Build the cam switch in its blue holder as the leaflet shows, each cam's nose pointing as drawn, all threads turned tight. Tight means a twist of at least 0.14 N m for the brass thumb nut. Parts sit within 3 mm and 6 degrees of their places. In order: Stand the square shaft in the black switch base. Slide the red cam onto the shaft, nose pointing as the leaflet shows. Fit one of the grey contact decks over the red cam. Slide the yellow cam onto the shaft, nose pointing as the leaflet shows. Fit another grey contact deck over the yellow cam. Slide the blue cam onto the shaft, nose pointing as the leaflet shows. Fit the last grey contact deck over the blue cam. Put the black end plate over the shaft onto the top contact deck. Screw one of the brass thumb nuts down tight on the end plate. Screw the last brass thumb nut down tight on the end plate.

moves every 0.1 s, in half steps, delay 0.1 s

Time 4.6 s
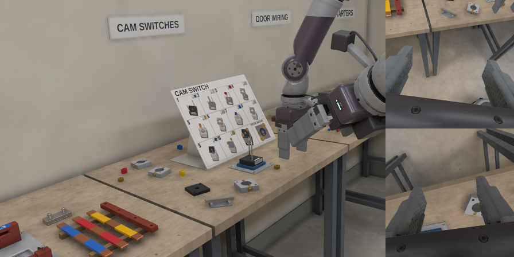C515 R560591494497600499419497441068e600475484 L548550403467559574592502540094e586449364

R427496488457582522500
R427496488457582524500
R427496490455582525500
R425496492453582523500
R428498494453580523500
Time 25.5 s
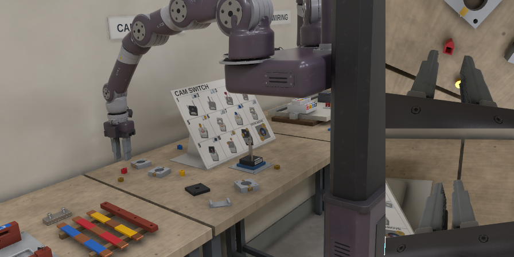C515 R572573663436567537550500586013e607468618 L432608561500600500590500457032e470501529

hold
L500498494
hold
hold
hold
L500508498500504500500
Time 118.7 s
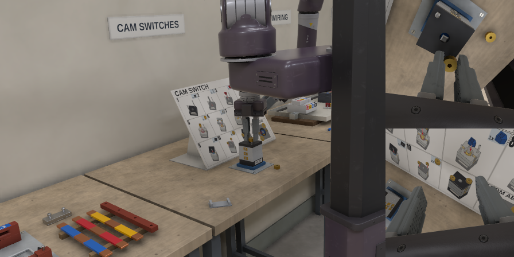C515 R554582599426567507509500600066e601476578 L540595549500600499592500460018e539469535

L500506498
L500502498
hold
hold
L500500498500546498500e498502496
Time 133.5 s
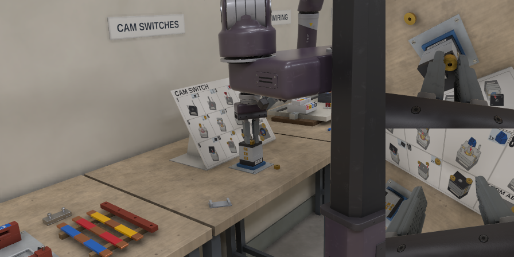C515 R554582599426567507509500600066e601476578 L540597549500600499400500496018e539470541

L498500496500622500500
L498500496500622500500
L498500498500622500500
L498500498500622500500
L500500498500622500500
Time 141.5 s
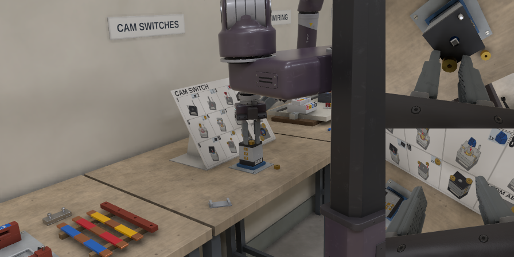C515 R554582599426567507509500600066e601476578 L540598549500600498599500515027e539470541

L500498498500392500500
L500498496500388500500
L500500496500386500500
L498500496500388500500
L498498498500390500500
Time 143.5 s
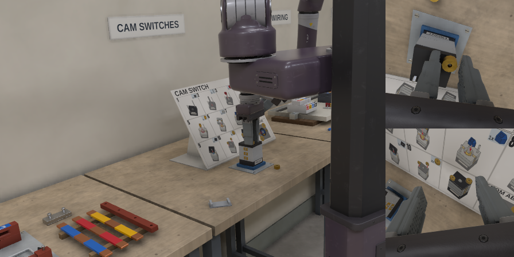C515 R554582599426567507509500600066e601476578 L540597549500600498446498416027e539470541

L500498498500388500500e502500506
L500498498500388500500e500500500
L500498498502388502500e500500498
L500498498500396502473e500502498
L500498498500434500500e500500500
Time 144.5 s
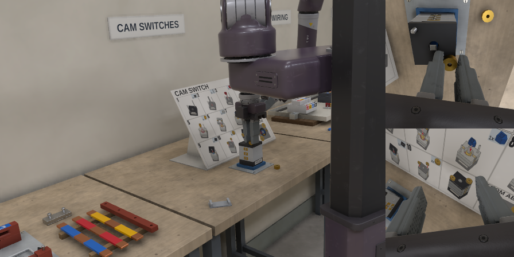C515 R554582599426567507509500600066e601476578 L540597549500600498549498413019e539470541

L500500498502616500500
L500500498500620500500
L500500498500620498500
L500500498500620498500
L500500498500620498500
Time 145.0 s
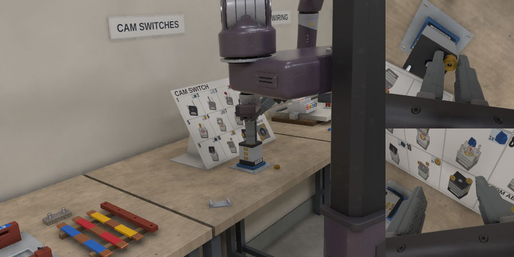C515 R554582599426567507509500600066e601476578 L540597549500600499455499411019e539470541

L500500498500618498500
L500500498500618498500
L500500498500620498500
L500500498502620500500
L500500500502620500500
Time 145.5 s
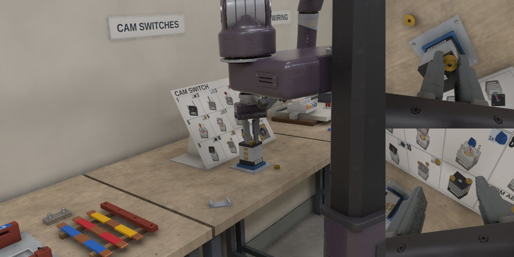C515 R554582599426567507509500600066e601476578 L540597549500600498400500499019e539470543

L500500498500620498500
L500500498500620498500
L500500498500620500500
L500500498502618500500
L500500498502620500500
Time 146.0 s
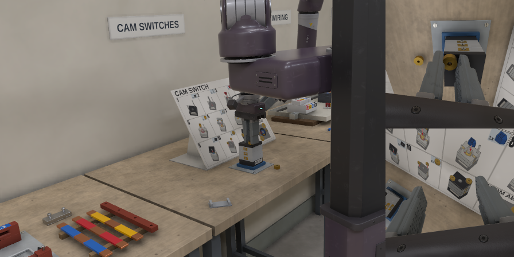C515 R554582600426567507509500600066e601476578 L540597549500600498453502588020e539470542

L500500498500620500500
L500498498500620500500
L498498500500612500500
L500500500500572500500
L500500500502528500500
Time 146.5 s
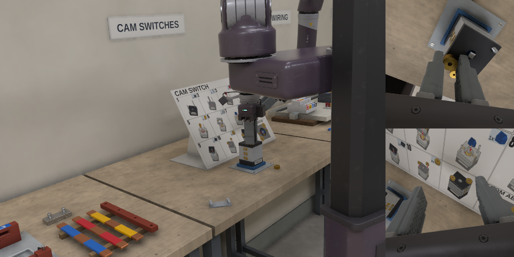C515 R554582599426567507509500600066e601476578 L540597549500600498552502586020e539470542

hold
hold
L500498500500544498500
L500498500500584498500
L500500500500568500500
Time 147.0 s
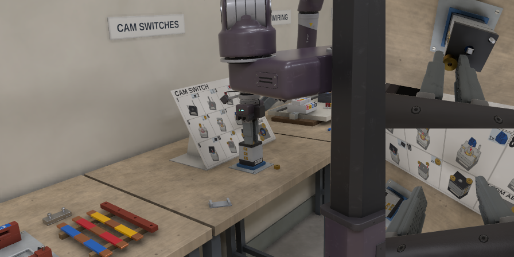C515 R554582599426567507509500600066e601476578 L540597549500600498573501569019e539470541

hold
hold
hold
L502500498502500500510
L502500498502500500509
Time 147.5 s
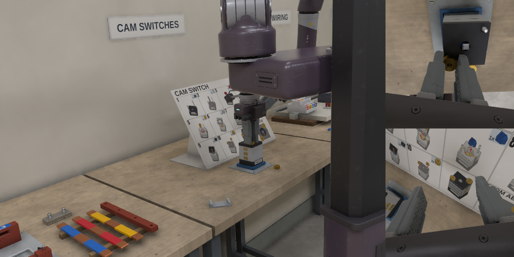C515 R554582599426567507509500600066e601476578 L540597549500600499585501553028e539470541

L500498498500500500500
hold
R500498498
R508496504500504500500 L500492498
R521494509500508500500 L500484498500498500500
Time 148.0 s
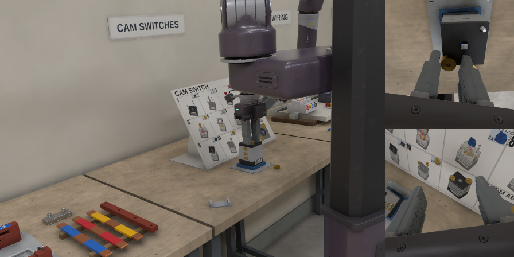C515 R554582600426567507509500600066e601476578 L540597549500600498585501553027e539470542

R539494520500514500500 L508470500498492500500
R552496525500516500500 L514462503496484500500
R537498518500512500500 L510472499
hold
R500498500
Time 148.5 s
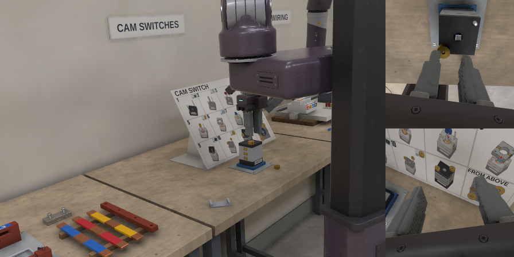C515 R563582605427567514520501598066e608475579 L542590550500600497581502559027e541463544

hold
hold
hold
hold
hold
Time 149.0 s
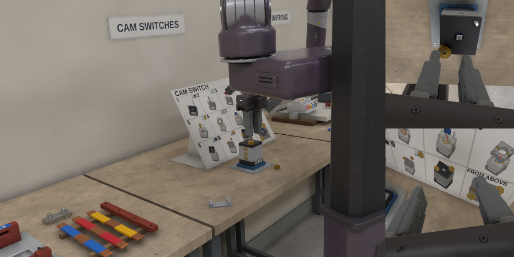C515 R563582605427567515520500598066e608475579 L542591550500600496581502559027e541463545

L500498496
R498498496
hold
R504498500 L504496498498496500509
R525500513502508500500 L520474505494476504500
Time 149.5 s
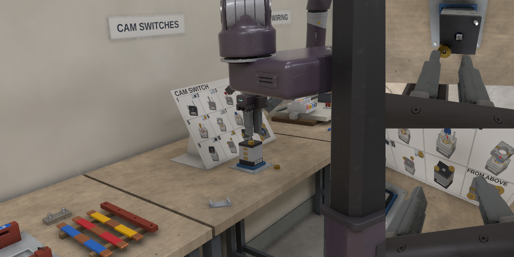C515 R563582605427567514520500598066e608475579 L542590549500600496581502559027e541463544

R547500523502516500500 L541452514490456507500e546458497
R547502523500514500500 L557450519486442509500e538470466
R533502514500510500500 L577450516482428507500
R512496505 L594448497482424499500
L599470482488436493500
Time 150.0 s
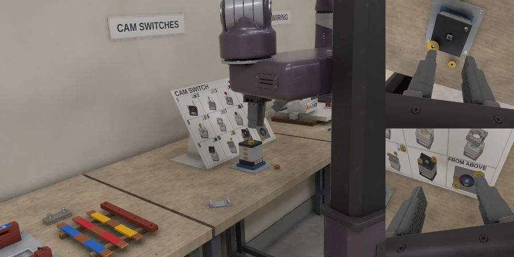C515 R572582610429567522529500596066e614476579 L547584555491599493557512581036e547460545

R500500496 L559520477498468492500
L518554473508494496500
L508568469510502495500
L506570468512504493500
L504564472512504495500
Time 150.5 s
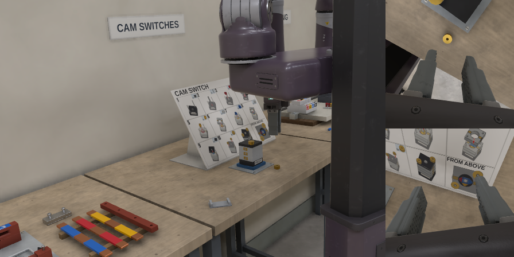C515 R572582610429567522529500596066e614476579 L559593548498600492540508591036e557465543

L503558476510504495500
L503542484506504496500
L502526492
L500512496e486516467
Le486508465
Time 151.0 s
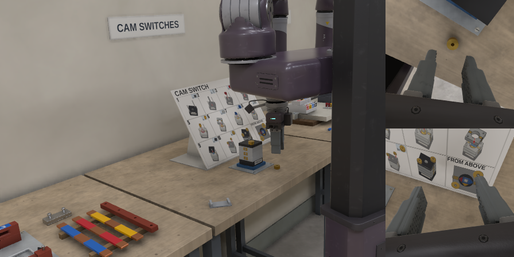C515 R572582610429567522529500596066e614476579 L560605544500600498543502590036e559477542

Le486504463
Le488506463
Le488504463
Le486506463
hold
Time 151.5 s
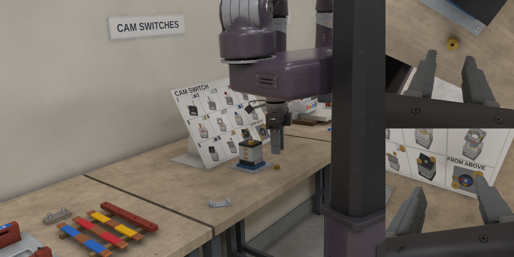C515 R572582610429567522529500596066e614476579 L560605544500600498543502590036e559477543

hold
L500510498502500500500
L498520500
L496536502502500500500
L498546504
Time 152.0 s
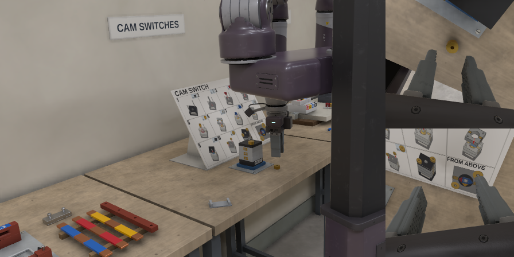C515 R572582610429567522529500596066e614476579 L560608545500600498543502590036e559480543

L498548502
L498540500
L500526498
L500514498
L500506498
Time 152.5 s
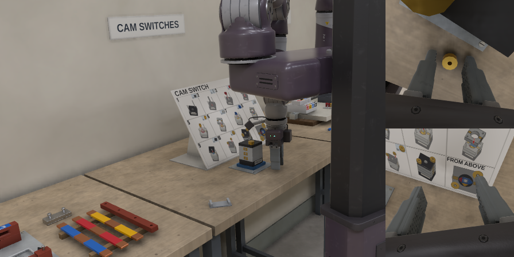C515 R572582610429567522529500596066e614476579 L559619545500600498542501591036e559491544

hold
hold
hold
L500498498502500500464
hold
hold
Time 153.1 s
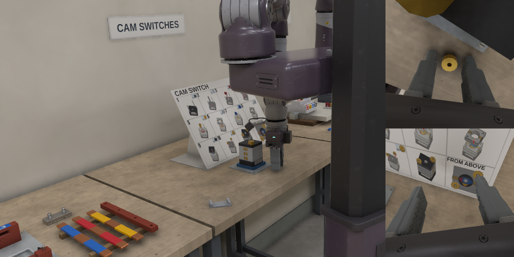C515 R572582610429567522529500596066e614476579 L559619545500600499542501591019e559492544

hold
L498494498
L498488498
L500474498500494500500
L500460502500486500500
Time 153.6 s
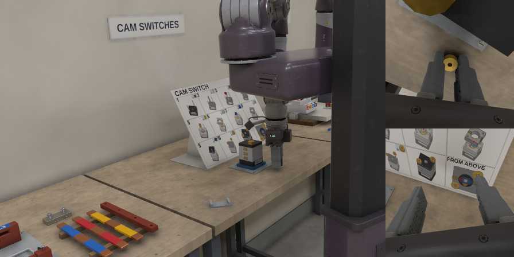C515 R572582610429567522529500596066e614476579 L559618545500600500542500591018e559491544

L502446508500470500500
L507434516500452500500
L511428525500434500500
L514430533500420500500
L516432539498412498500
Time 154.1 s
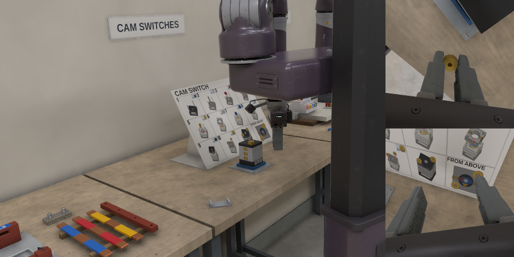C515 R572582610429567522529500596066e614476579 L562600551500600500495500600018e558473542

L519436543498410500500
L519440547500410500500
L519444545500410500500
L519448543500410500500
L516452541500410500500
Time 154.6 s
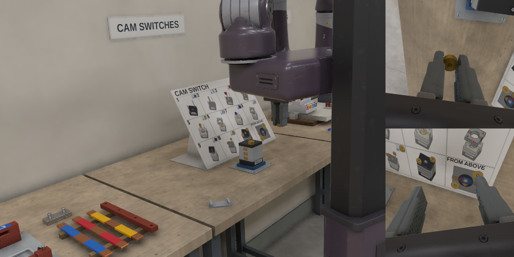C515 R572582610429567522529500596066e614476579 L566586562500600500429500570018e558463541

L512460535500410498500
L507468526500410498500
L499478516500410500500
L488488507500410500500
L480498499502410500500
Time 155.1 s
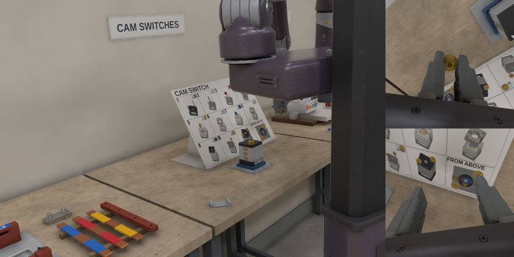C515 R572582610429567522529500596066e614476579 L568578570500600500400500496018e556459540

L471502492500410500500
L467506490500410498500
L465506488500412498500
L463506488500410500500
L461506488500410500500
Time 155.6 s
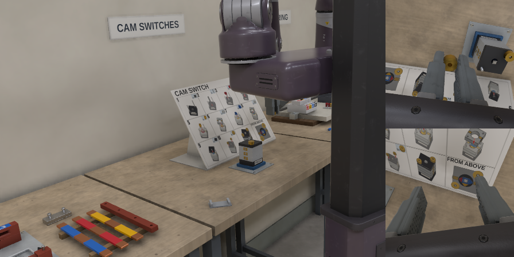C515 R572582610429567522529500596066e614476579 L561580569501600500435500424018e552458541

L459508486500410500500
L461510486500412500500
L461510488500412500500
L461512488500410500500
L461512488500410500500
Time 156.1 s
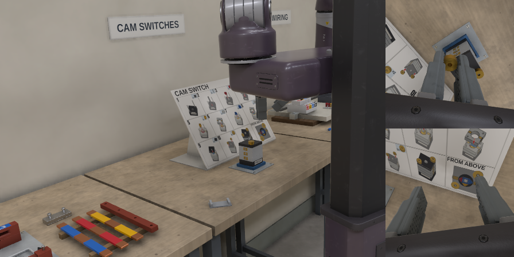C515 R572582610429567522529500596066e614476579 L550583566501600500519500402018e545459543

L463514488500410500500
L467516490500410500500
L471518490500414500500
L473520492500422500500
L480520493500438500500
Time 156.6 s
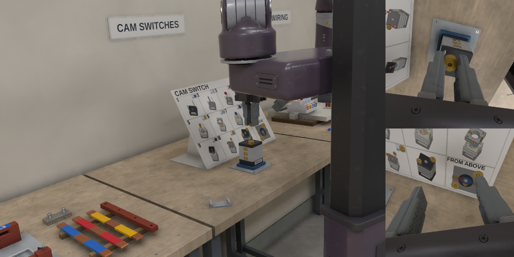C515 R572582610429567522529500596066e614476579 L541588564501600500583499444018e539462545

L488518495500456502500
L494514496500476502500
L498510496500490500500
hold
L498500496500498500500
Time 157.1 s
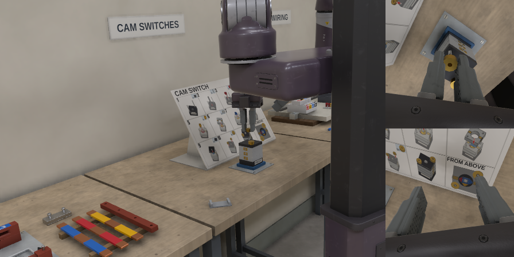C515 R572582610429567522529500596066e614476579 L540591563500600499593500463018e538465546

hold
hold
L500498498
L500500498
L500502498
L500508496502500498500
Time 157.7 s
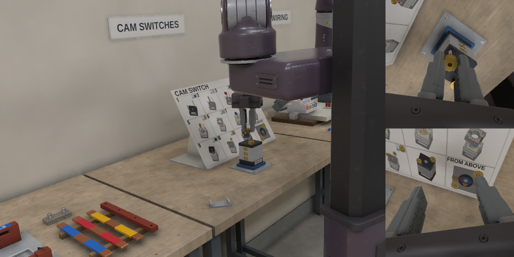C515 R572582610429567522529500596066e614476579 L540592563500600499593500464018e538466546

L500512496
L500514498
L500514498
L500512498
L500510498
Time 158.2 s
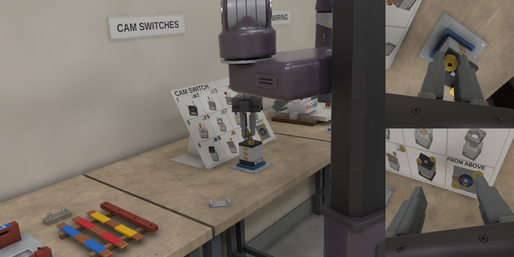C515 R572582610429567522529500596066e614476579 L540595563501600500593499464018e538469547

L498508498
hold
L500502496
hold
Le495502490
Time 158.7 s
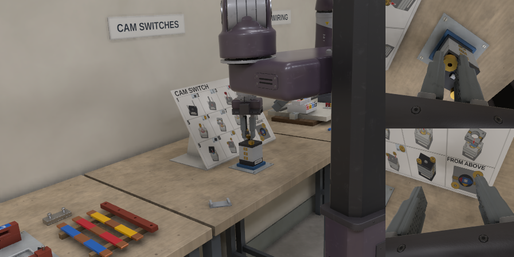C515 R572582610429567522529500596066e614476579 L540597563501600500593499464018e538471548

hold
hold
hold
L498498498500548500500
L498500498500598500500
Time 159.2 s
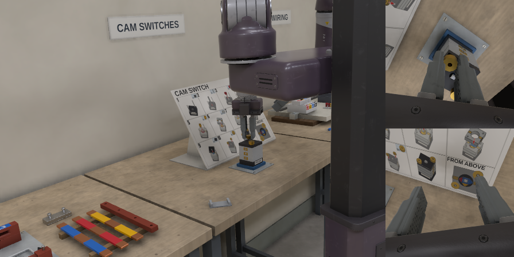C515 R572582610429567522529500596066e614476579 L540597563501600500592499461018e538471548

L498500498502620500500
L500500498502620500500
L500500498502622500500
L500500498502622500500
L500500498502622500500
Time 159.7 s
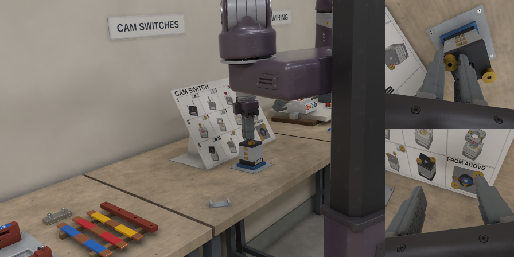C515 R572582610429567522529500596066e614476579 L540597563501600500509500400018e538471547

L500500498502622500500
L500500498502620500500
L500500498502622502500
L500500496502622502500
L500500496502622500500
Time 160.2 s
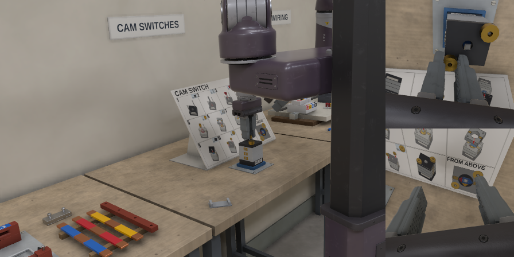C515 R572582610429567522529500596066e614476579 L540597564501600500415500447018e538472545

L498500496502622500500
L498500496502622500500
L500500496502622500500
L500500498502620502500
L500500498502620502500
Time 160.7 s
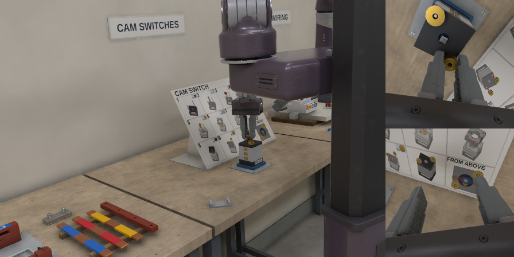C515 R572582610429567522529500596066e614476579 L540597563501600500415501553018e537472544

L498498498502620500500
L498498498502622500500
L500498498502622502500
L500498498502622502500
L500498498504622500500
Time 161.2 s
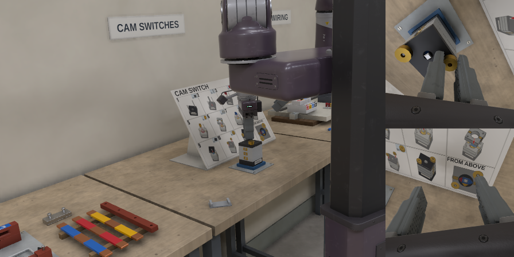C515 R572582610429567522529500596066e614476579 L540597563501600499508501600018e537473543

L498498498504620500500
L498498498504620500500
L498498498502622500500
L500498498502612502500
L500498498502572500500
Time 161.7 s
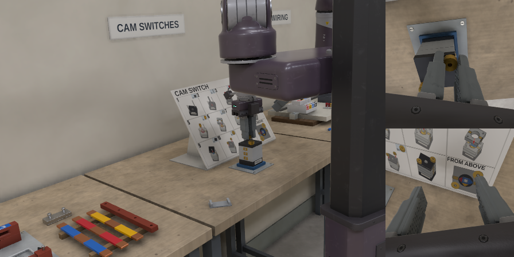C515 R572582610429567522529500596066e614476579 L540597563501600499592499538018e537473542

hold
hold
L500498498502500500500
hold
hold
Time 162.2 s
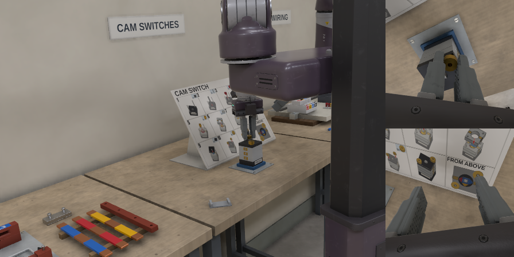C515 R572582610429567522529500596066e614476579 L540597563501600500598499517018e537473542

L500498498500452500510
L500498498498402498509
L500498496498380498500
L498498498500378500500
L498498498500378500500
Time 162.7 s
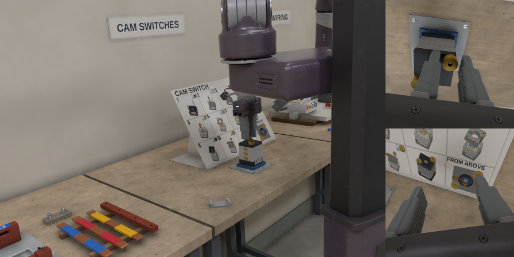C515 R572582610429567522529500596066e614476579 L540597563501600499567500575027e537473542

L500500498498378500500
L500500496498378498500
L500498496500376500500
L500498498500376500500
L500498498498378500500
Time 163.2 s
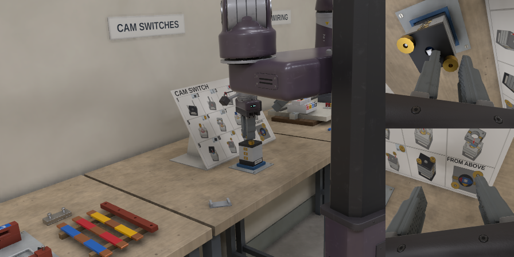C515 R572582610429567522529500596066e614476579 L540597563501600500462500592027e537472543

L500498498498380498500
L498498498500378498500
L498500496500376500500
L500498496498378500500
L500498498498380498500
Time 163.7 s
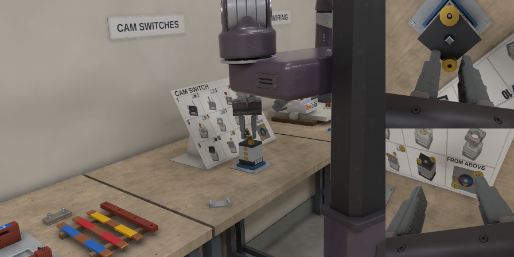C515 R572582610429567522529500596066e614476579 L540597563501600500400501507027e538472544

L500498498500378498500
L500498498500378500500
L500498496498378500500
L500498498498378498500
L498498498500378498500
